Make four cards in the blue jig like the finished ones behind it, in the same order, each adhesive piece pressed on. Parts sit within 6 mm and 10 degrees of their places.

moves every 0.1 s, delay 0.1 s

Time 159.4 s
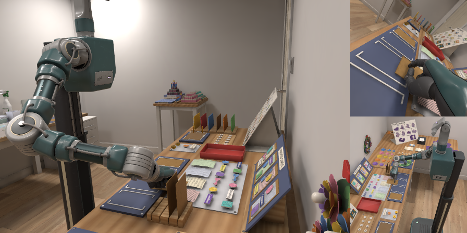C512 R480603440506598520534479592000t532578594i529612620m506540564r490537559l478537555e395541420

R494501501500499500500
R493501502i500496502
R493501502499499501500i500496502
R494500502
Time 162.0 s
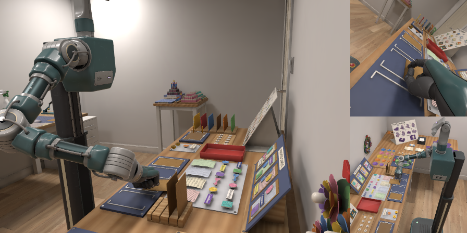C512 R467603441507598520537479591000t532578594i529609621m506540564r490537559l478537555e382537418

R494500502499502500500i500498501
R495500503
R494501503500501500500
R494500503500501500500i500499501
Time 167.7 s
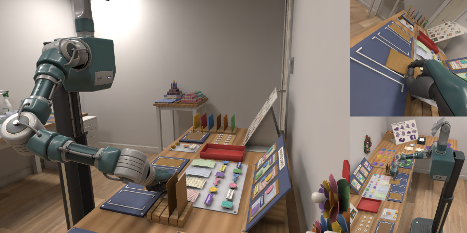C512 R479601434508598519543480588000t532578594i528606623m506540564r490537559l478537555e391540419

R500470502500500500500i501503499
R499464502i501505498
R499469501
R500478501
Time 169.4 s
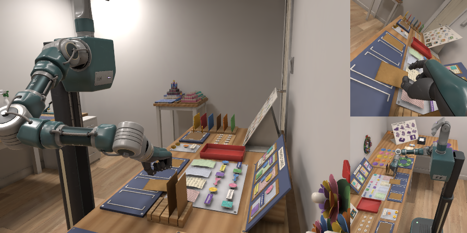C512 R479585434507598519543480588022t527537624i520607623m506541569r490538561l478537555e389534414

Rt489457501i495498501m500502505
Rt493476495i498499500m500502504r500501503
hold
Rr500501501l500501501
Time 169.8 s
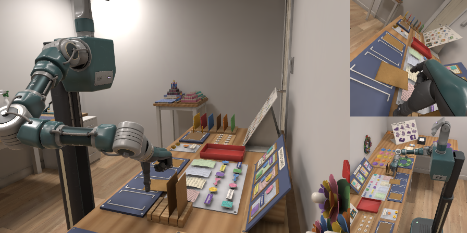C512 R479585434507598519543480588070t515489623i515605624m506543574r490539565l479538559e389534414

hold
hold
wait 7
R505505511498497504500t500506502i500494502
R512512521497494508500
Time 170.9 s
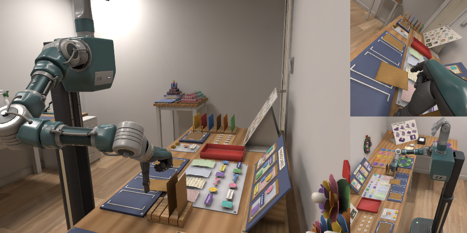C512 R479585434507598519543480588071t515488623i515605624m507543575r490540566l478539560e391534415

R519517528495491511500
R521519531494489512500
R519518528495490511500
R513517522497493508500
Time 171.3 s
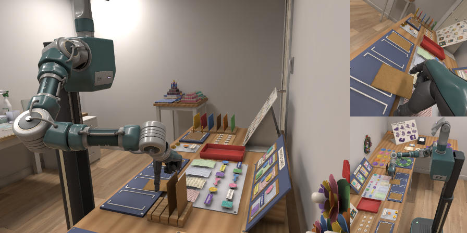C512 R486593446489599511532494595063t515494625i515600625m507543575r490540566l478539560e409540420

R506516512498497504500
R501515505499499501500
R499510501
R499504501t500501500i500497500
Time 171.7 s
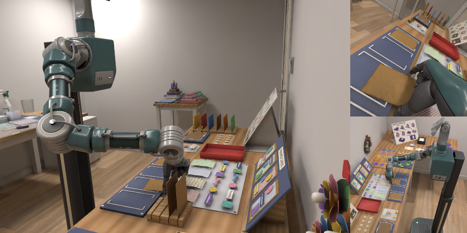C512 R488599450483598508528498596063t515494625i515600625m507543575r490540566l478539560e414542423

R500501501t500507500i500492500
Rt500510500i500489500
R499501502t499512500i500489500
Rt499512500i500496500
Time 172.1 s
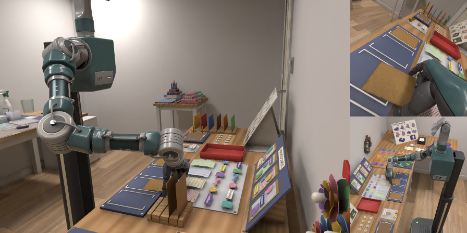C512 R489600450483598507528498596053t516498624i515589626m507543575r490540566l478539560e414542423

R499502502t499503501i500499500
Rt500507501i500494500m500500497r500500498l500500498
Rr500500497l501500497
R499501501t499509501i500493500m500500497r500500497
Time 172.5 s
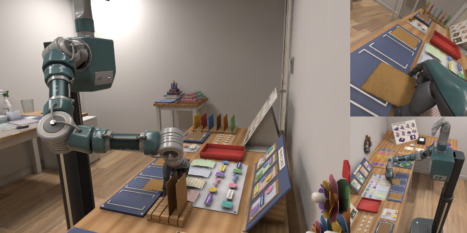C512 R489600450483598507528498596053t516498624i515588625m507543573r490540565l478539559e414542423

R498499501t499510501i500493500m500500497r500500497l501501497
R497497501499502496500m500500497r500500497
R496496501497503493500t500510500i500495500m500500497r500500497l500500498
R494494500497504492500t501509500m500500497r500500497l500500498
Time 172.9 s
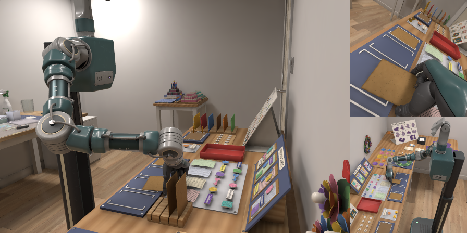C512 R488599449488599505530499595048t515501625i515586625m507544569r490540560l479540555e410542422

R495495500497504493500i501494500m500500497r500501498l500501498
R497497500498502495500m500500497
hold
Rm500501499r500501499l500501499
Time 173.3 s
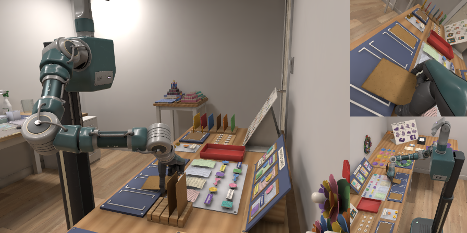C512 R487598449496600503533499594048t516502624i515585625m507544565r490541558l479541553e404541420

hold
R498499501
R491499504
R485499506500501500500
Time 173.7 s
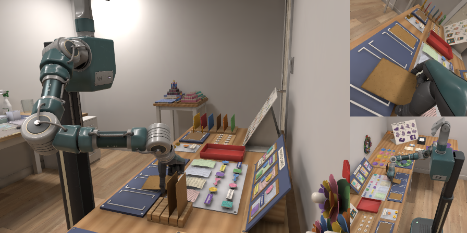C512 R487598449496600503533499594048t516502624i515585625m507544565r490542558l478542552e403541420

R481499508
R481499508499501499500
R481499508
R483499507
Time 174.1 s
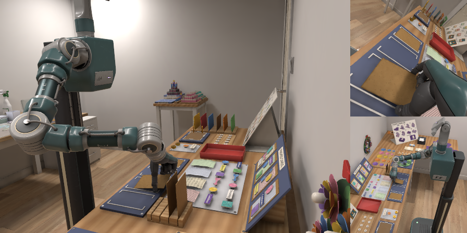C512 R479597452496600502534499594048t516502624i515585625m507544565r490542558l478542552e395539418

R490499505
hold
R500500502
hold
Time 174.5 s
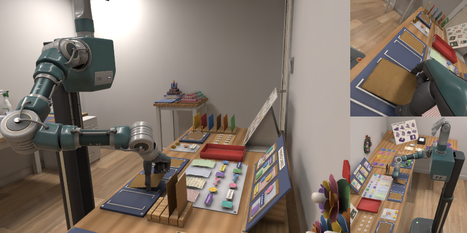C512 R475597453496600502535499594048t516502624i515585625m507544565r490542558l478542552e392539418

R499500501
R498500501500501499500
R498501501
R497501501500501500500
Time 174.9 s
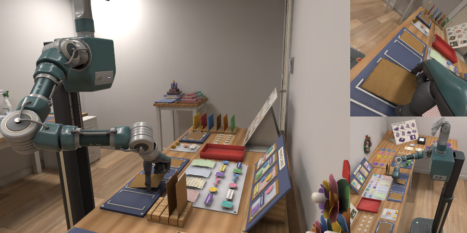C512 R475598453497600503535499594048t516502624i515585625m507544565r490542558l478542552e391539418

R498501501
hold
Rt501506500i500495500
Rt500502500i500498500
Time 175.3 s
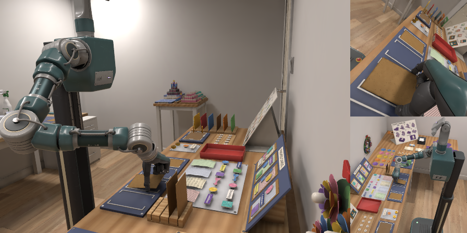C512 R474598453497600503536499593048t516501624i515585625m507544565r490542558l478542552e391539418

Rt500499500i500501500
Rt500499500i500502500
Rt500499500i500502500
Rt500498500i500502500
Rt500495500i500507500m500500502r500500501l500499501
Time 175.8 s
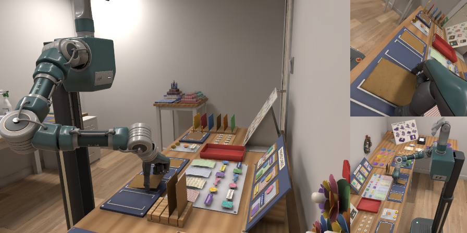C512 R474598453497600503536499593052t516499624i515588625m507544565r490542558l478542552e391539418

Rt500494500i500510500m500499505r500499504l500498504
Rt500497500m500500506l500500503
Rt499501500i500503500m500500506l500500503
Rm500500504r500500502
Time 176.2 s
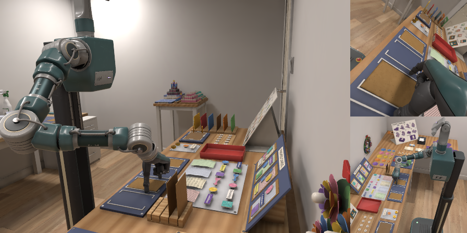C512 R474598453497600503536499593062t516494624i515598625m507544570r490541561l478541555e391539418

Rm500499503l500500502
Rr500500502
Rr500500502l500500501
hold
R500500501r500499502l501498502
R505499499502499500500
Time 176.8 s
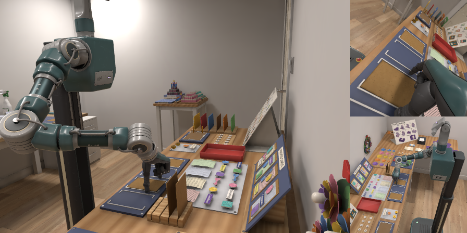C512 R474598453497600503536499593060t515496624i515598625m507543574r490541564l478540558e391539418

R510499497504498500500l501499501
R510499498504499500500
R506500500
R503500503
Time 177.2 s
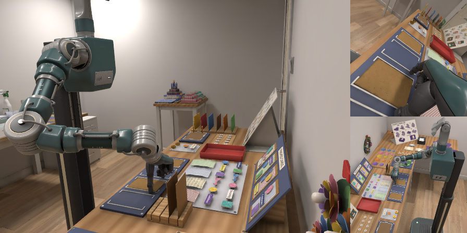C512 R478598452496600508534494594060t515496624i515598625m507543574r490540566l479539559e395540419

R501499504
R501499505
R501500504t500502501
hold
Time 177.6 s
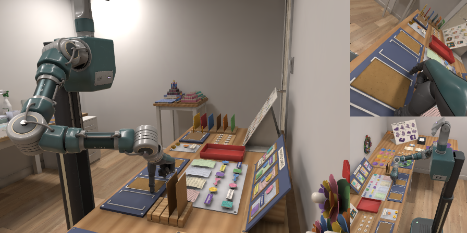C512 R479598453496600508535494594061t515494624i515598625m507543574r490540566l479539559e396541419

R500500502t500504501
hold
Rt500504501
Rt500504501
hold
Rt500502500i500502500
R499498501
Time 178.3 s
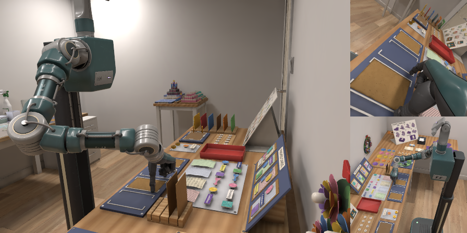C512 R479598453496600507535495594061t515495624i515598625m507543574r490540566l479539559e396541419

R499493501
R499481500t500500501
R498471497499500498500t500498500
R495471488495500492500t500498500
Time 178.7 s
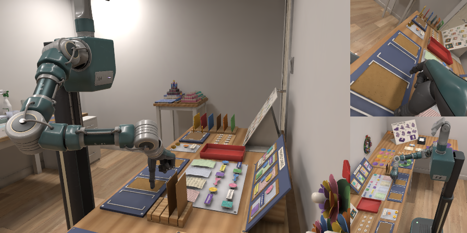C512 R479591453498600507534495594061t515495625i515600625m507543574r490540566l479539559e395538417

R491477479491500486500e472475485
R490481475490500484500
R492483474491500483500
R495485474491501483500
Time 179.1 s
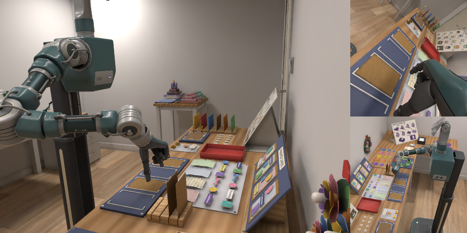C512 R477582442520598495534498594063t515494625i515600625m507543574r490540566l479539559e382527411

R498487475491501483500
R501490475491500483500
R504493475491500483500
R506495475492500483500
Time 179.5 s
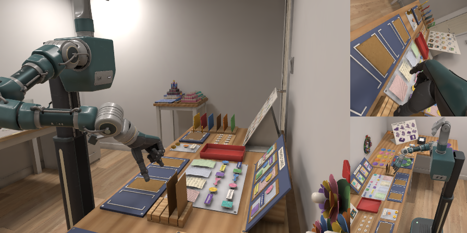C512 R479577428548586483534500594063t515494625i515600625m507543574r490540566l479539559e372520409

R508496475493500482500
R509497475493500482500
R508497476492500483500
R507497480493501486500
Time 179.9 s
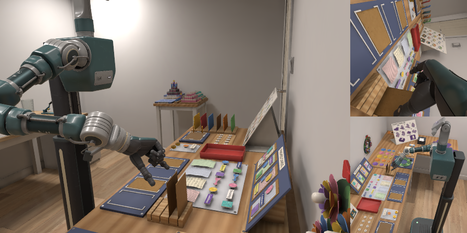C512 R484575417568569476534500594063t515494625i515600625m507543574r490540566l479539559e367525414

R505498485495501489500
R502499492497500494500
hold
hold
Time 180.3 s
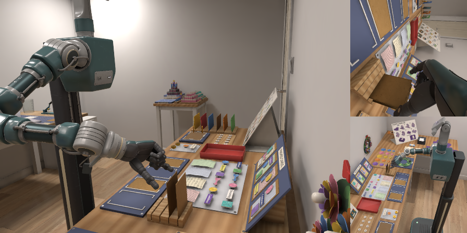C512 R486575414573563474534500594063t515494625i515600625m507543574r490540566l479539559e366530418

hold
R510502498
R519505494
R522506493
R519505494
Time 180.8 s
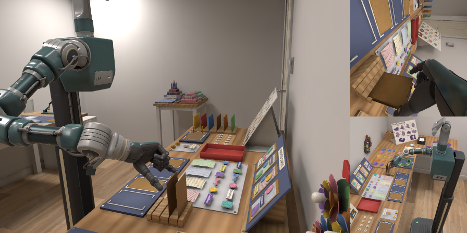C512 R491576412573563474534500594063t515494625i515600625m507543574r490540566l479539559e372533417

R511503497
R503501499t500501500i500496501
R499501501t500507500i500490501
Rt500510500i500488500
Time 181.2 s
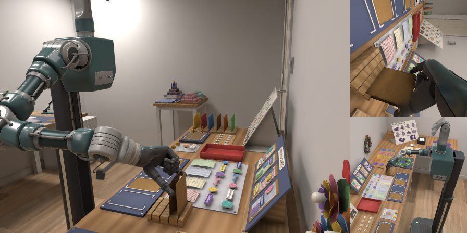C512 R496578411573563474534500594060t515495625i515597626m507543574r490540566l479539559e376535418

R499500502t500510499i500490499
Rt500503500i500502500
Ri500499501m500500499r500501499
Rt500502501i500495501m500500497r500500497l500500497
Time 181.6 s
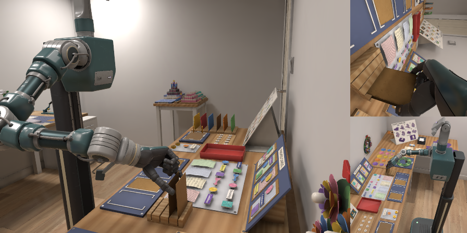C512 R495578411573563474534500594049t515502625i515591626m507543574r490540566l479539559e376535418

hold
R500498501t500505500i500494500m500500497r500500497
R500495501m500500497r500500497l501501498
R499485501t500506500m500500497l501501498e497490493
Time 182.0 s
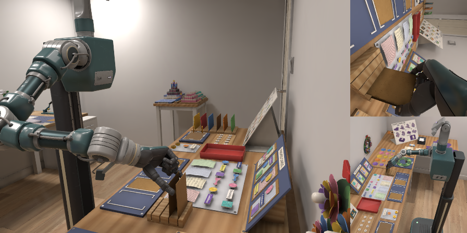C512 R495577411573563474534500594048t515502625i515587626m507543570r491540562l479539556e376535418

R499476503m500500497r500500497l500501498
R496476512501500504500m500500497r499501498l500500498
R493481524503500508500
R491490535505500512500m500501498r500501499l500501499
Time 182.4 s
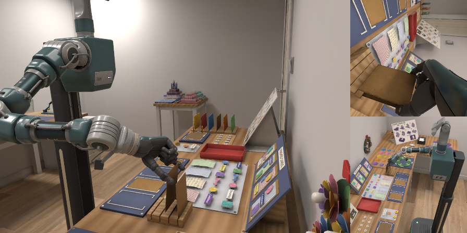C512 R493569415569568475534500594048t515503624i515588626m507543566r490540559l479540554e374526412

R489498542507500515500
R488502544507500517500
R487503545507500517500r499501499l500500499
R489504544508500517500
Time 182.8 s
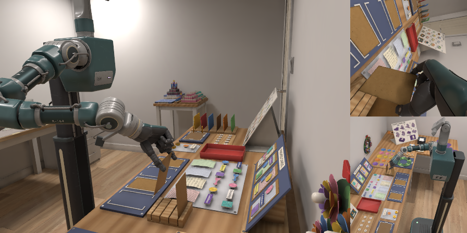C512 R488570431553582480534501594048t515503624i515588626m507544565r490541558l479541553e377521408

R491505543508500517500
R495508540507500517500
R499510538507500517500
R502513535508500517500
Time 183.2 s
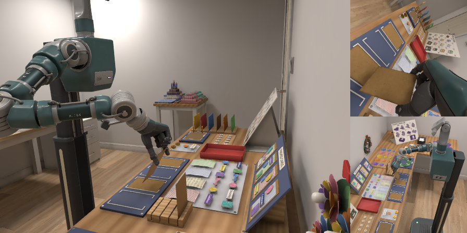C512 R483573448530595488534501594048t515503624i515588626m507544565r490542558l478541552e387528411

R505515533508500517500
R506517533507500517500
R506517532507500517500
R506517532507500516500
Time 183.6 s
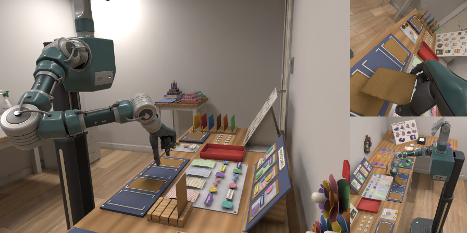C512 R484580463504600497534501594048t515503624i515588626m507544565r490542558l478541552e401538417

R506516531507500516500
R505513526506500513500
R504510520504500510500
R501505511502500505500
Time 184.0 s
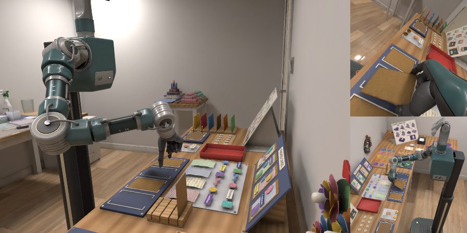C512 R485586475482598506534501594048t515503624i515588626m507544565r490542558l478541552e412543424

hold
hold
R500500501
hold
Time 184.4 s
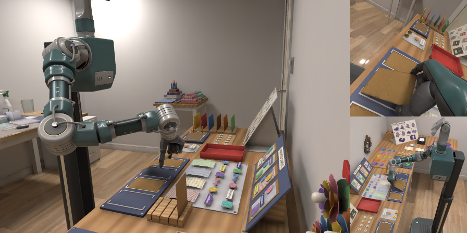C512 R485587476480598507534501594048t515503624i515588626m507544565r490542558l478541552e413544424

R502505502497500501500
R502509502495500502500
R502510502
R501509502
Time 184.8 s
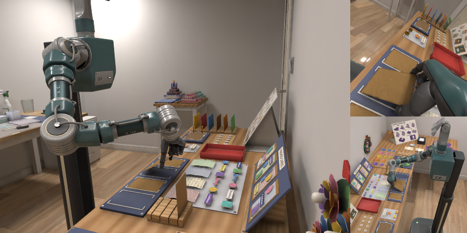C512 R486590476478597502534505594048t515503624i515588626m507544565r490542558l478541552e415544426

R500508503
R500508503501500499500
R500509501502500499500
R499510499504500498500
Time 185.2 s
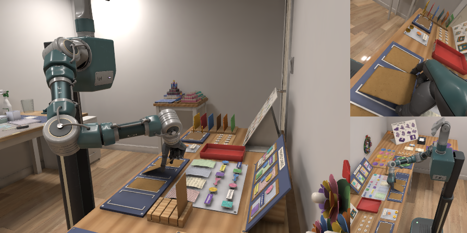C512 R486594477478598504534504594048t515503624i515588626m507544565r490542558l478541552e414545427

R498509498
R498508498502500499500t500504500i500496500
R499505500t500501500i500499500
Rt500499500i501500500
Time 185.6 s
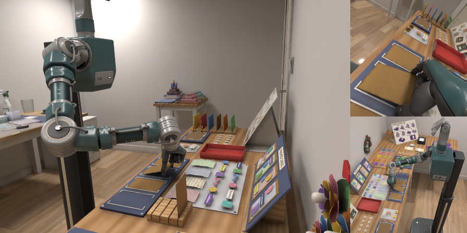C512 R486598476480598508534499594048t514503624i514588625m507544565r490542558l478541552e413546427

Ri501500500
Rt501501500i500499500
Rt501500500i500500501
Rt501497500i500504500
Rt500493500i500509500m500499504r500500502l500499502
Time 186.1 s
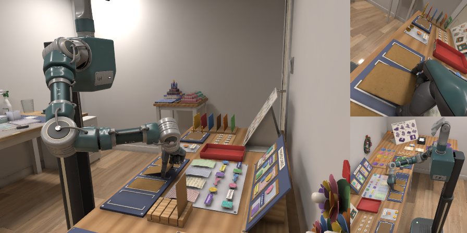C512 R486598476480598508534499594051t515501624i515590626m507544565r490542558l478541552e412546427

Ri500509499m500500506l500499504
Rt500498500i500504499m500500506r500499506l500499503
Rm500500505
Ri500499500r500499505l501500502
